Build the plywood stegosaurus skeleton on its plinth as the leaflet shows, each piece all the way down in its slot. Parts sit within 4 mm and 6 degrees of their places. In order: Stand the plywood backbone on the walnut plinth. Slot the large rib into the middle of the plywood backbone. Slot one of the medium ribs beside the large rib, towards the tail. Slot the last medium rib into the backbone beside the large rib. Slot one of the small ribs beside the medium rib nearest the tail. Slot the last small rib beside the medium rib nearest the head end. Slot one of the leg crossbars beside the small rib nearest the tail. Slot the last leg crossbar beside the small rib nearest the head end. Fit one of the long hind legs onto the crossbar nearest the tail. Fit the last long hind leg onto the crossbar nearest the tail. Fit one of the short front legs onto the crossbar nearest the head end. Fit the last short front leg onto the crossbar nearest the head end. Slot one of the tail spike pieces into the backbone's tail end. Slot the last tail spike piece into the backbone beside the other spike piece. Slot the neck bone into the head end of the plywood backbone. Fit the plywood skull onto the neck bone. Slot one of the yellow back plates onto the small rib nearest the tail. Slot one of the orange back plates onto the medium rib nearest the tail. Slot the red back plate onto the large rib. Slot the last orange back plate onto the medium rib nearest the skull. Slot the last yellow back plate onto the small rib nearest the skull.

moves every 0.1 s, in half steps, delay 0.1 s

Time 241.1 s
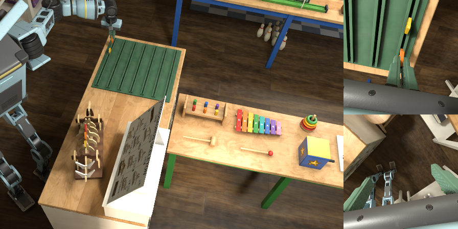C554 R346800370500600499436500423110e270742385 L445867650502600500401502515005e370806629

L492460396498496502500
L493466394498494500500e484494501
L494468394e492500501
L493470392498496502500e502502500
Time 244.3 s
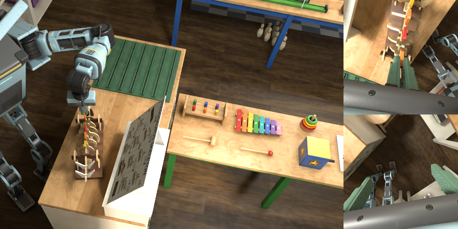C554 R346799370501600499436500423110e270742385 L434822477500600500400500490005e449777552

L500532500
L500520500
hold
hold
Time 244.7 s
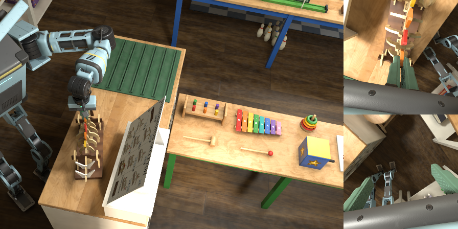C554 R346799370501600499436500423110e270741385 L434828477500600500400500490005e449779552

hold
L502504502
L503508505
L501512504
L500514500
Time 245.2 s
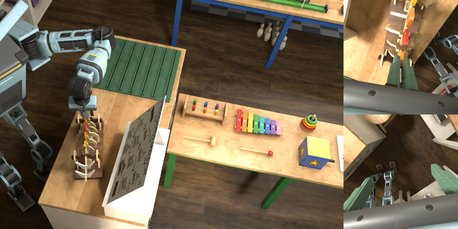C554 R346799370501600499436500423110e270741385 L435829478500600500400500490005e449780553

L500518500
L500524500
L500528500
L500528500
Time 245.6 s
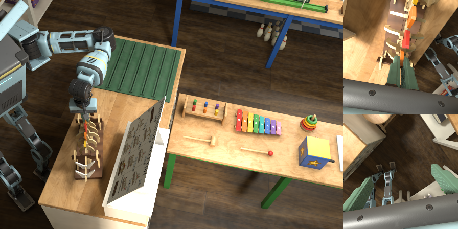C554 R346799370501600499436500423110e270742385 L435834477500600500400500490005e450783553

L500518500
hold
hold
hold
L500500500500500500517
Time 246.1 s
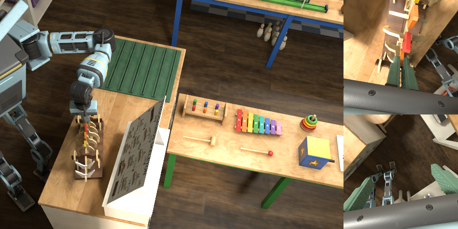C554 R346799370501600499436500423110e270741385 L435836477500600500400500490005e450784553

hold
hold
hold
L500490500
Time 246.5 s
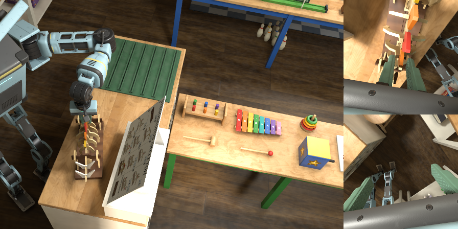C554 R346799370501600499436500423110e270741385 L435836477500600500400500490022e450784553

L500472500
L500460500
L500458500e496476497
L501470516
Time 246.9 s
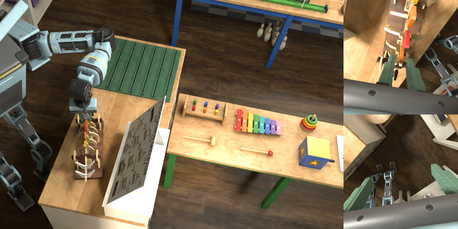C554 R346799370501600499436500423110e270741385 L435830477500600500400500490022e449780553

L501488543500502500500
L503506569
L506518592500504500500
L506524606502506500500
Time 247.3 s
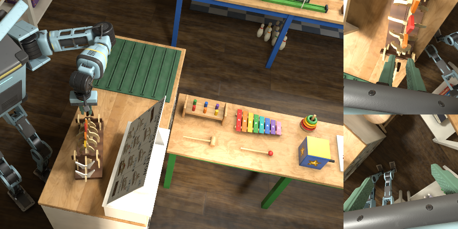C554 R346799370501600500436500423110e270741385 L435829489500600499400500491022e447782567

L505526608502506502500
L505526608500504502500
L505526608500504500500
L505526608502506500500
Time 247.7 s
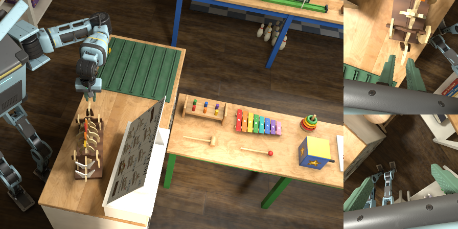C554 R346799370501600500436500423110e270742385 L437835512500600499400500495022e437788592

L504528606502506500500
L504528606500504500500
L506526606500504500500
L505526608502506500500e399522577
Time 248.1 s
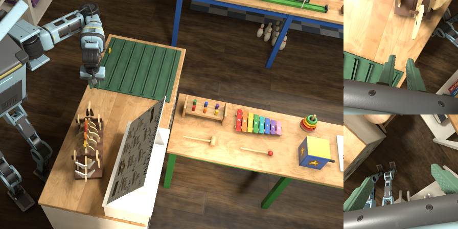C554 R346799370501600500436500423110e270741385 L438841536500600499400500499022e417793613

L506526606502506500500e397524565
L506528606500504500500e395522552
L506528606500504500500e398518541
L506526606500506500500e406510530
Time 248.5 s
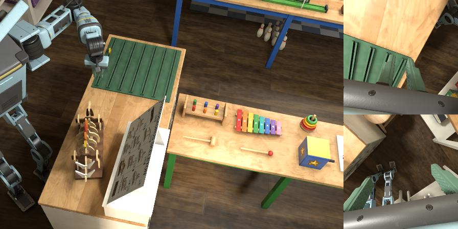C554 R346799370501600500436500423110e270742385 L439847560500600499400500503022e394798625

L507526606502506500500e415504523
L505528608502504500500e421504516
L505528608500504500500e427504511
L505528608500506500500e438506506
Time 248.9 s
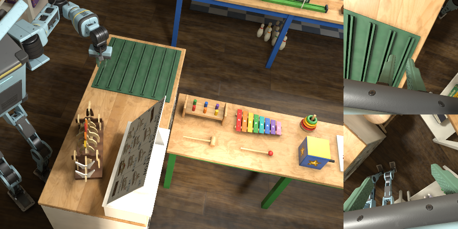C554 R346800370501600500436500423110e270742385 L440853584499600499400499507022e376799629

L506526606502506500500e451502504
L506528606502504500500e461502502
L507528608502504498500e467500501
L507528606500506498500e482504499
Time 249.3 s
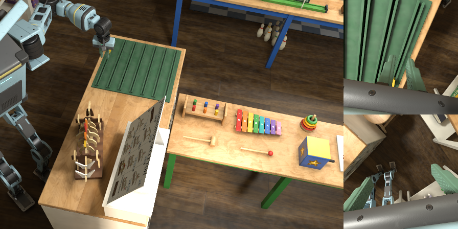C554 R346799370501600499436500423110e270741385 L441859608499600500401499510022e367799630

L506528606500506500500e488504500
L506528602500504500500e498506500
L505526594502504500500e506508499
L505526574502504500500
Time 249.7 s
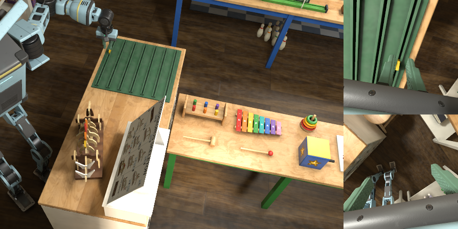C554 R346799370501600499436500423110e270741385 L442865631500600499401500514022e366801629

L505526547
L504528525
L502530511
L502524502
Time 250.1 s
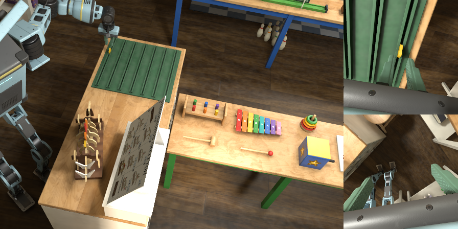C554 R346799370501600499436500423110e270742385 L443872640500600500401500516022e368802629

L500512498
hold
hold
hold
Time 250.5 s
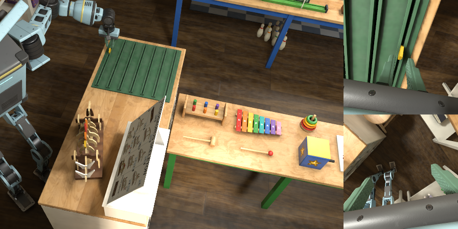C554 R346799370501600499436500423110e270742385 L443874640500600500401500516022e369803629

L500514498498502498500
L498528498499502496500
L498532500
L500528500e502514498
